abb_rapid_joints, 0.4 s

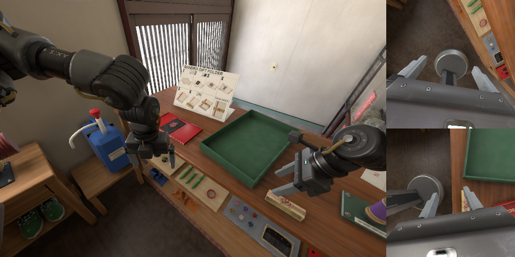R joints 129 47 -122 138 -46 8 -69, 415 -194 164, 15 40 -91, 94 -34 0, 60. L joints 124 29 -111 129 -69 21 18, 416 191 165, 0 0 -100, 17 -99 0, 110. Torso joints 644. Base. Camera 135 14 553, 78 13 -62, 17 -99 0
T_ROB_R: MoveAbsJ [128.7,47.1,-122.0,137.5,-45.8,7.5,-69.1], vmax, fine, tool0;
T_ROB_R: g_MoveTo 59.7;
T_ROB_L: MoveAbsJ [123.9,29.0,-110.7,129.1,-68.7,20.7,18.4], vmax, fine, tool0;
T_ROB_L: g_MoveTo 110.0;
Set_torso [644.4];
Set_base [0.0,0.0,0.0];

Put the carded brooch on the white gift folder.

T_ROB_R: MoveAbsJ [128.7,46.9,-121.9,137.6,-45.8,7.4,-68.9], vmax, fine, tool0;
T_ROB_L: MoveAbsJ [124.0,29.2,-110.7,129.2,-68.7,20.6,18.4], vmax, fine, tool0;
Set_base [22.3,2.7,14.7];
